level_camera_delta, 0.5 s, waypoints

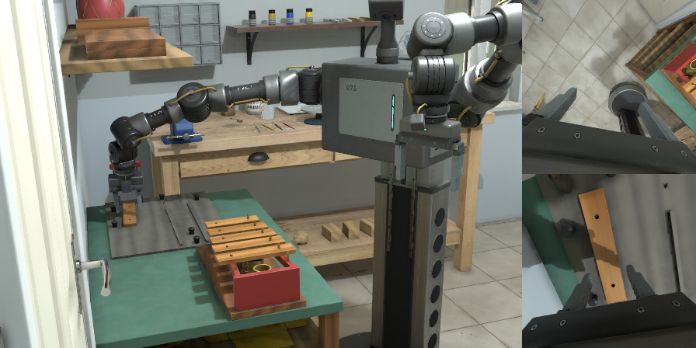R -465 690 1914, -4 99 13, 98 1 22, 60. L 323 376 1163, 0 100 0, -72 0 70, 110. Base. Camera 740, -1 29 96, 100 3 0

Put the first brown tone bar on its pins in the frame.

R499527500500500500500 L500500500
